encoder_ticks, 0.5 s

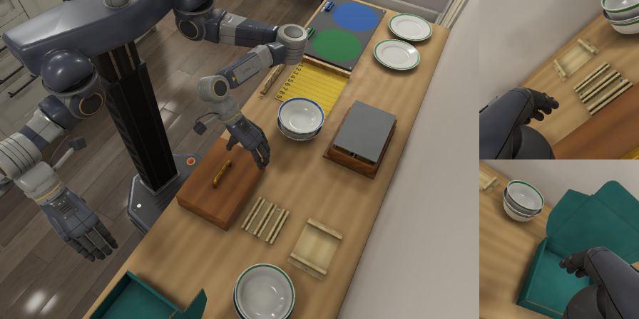R joints 90 75 -46 112 81 -100 12, 377 -402 1127, 0 0 -100, 100 0 0, 96, tips 15 -12 123, 21 106 124, 4 106 125, -13 107 122, -28 104 102. L joints 19 87 -86 111 52 -100 95, 447 31 1013, 0 0 -100, -99 -16 0, 96, tips 15 12 123, 21 -105 124, 4 -106 126, -12 -101 122, -27 -98 105. Torso joints 590. Base. Camera 812 -398 1877, -36 40 -84, 74 67 0
3068,2904,1525,3325,2971,910,2185,96,15,-12,123,21,106,124,4,106,125,-13,107,122,-28,104,102,2268,3040,1072,3306,2639,910,3131,96,15,12,123,21,-105,124,4,-106,126,-12,-101,122,-27,-98,105,590,0,0,2048

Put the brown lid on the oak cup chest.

3071,2898,1521,3327,2967,912,2183,96,15,-12,123,21,106,124,4,106,125,-13,107,122,-28,104,102,2184,3044,1057,3288,2643,886,3190,68,15,-8,124,21,-86,125,4,-91,126,-12,-88,122,-28,-94,108,593,0,0,2048
